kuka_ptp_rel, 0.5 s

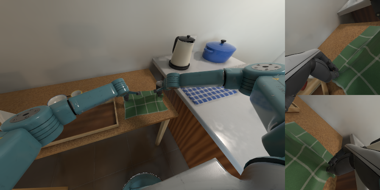R joints 92 52 -105 102 -139 56 -103, 571 -272 64, 0 0 -100, 99 -12 0, 0, tips 15 36 125, 20 51 126, 4 50 127. L joints 80 2 -88 69 37 -68 69, 599 -49 63, 0 0 -100, -99 12 0, 0, tips 16 -35 124, 22 -46 124, 5 -44 124. Torso joints 256. Base. Head -18 47. Camera 165 -24 550, 65 -21 -73, -30 -95 0

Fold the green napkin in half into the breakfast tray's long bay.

R: PTP_REL {A1 6.73, A2 2.44, A3 2.61, A4 4.24, A5 7.83, A6 5.61, A7 -5.05}
L: PTP_REL {A1 5.90, A2 1.37, A3 2.68, A4 4.97, A5 5.15, A6 -6.06, A7 -1.19}
